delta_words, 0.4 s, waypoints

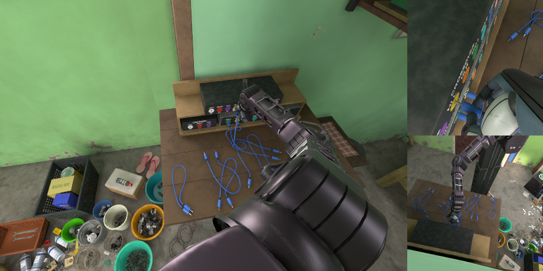R 147 612 571, -57 73 38, 81 57 11, 2, tips 15 28 90, 15 47 92, 5 38 53, -8 36 47, -18 35 43. Base. Head -41 54. Camera 744, 0 81 59, 100 0 0

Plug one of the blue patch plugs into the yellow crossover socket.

R left 1 up 3 away 11 tipaway 7 cw 3 tipleft 1 close 2t502516492i503485490m500500499r500500500l501500500 E500500
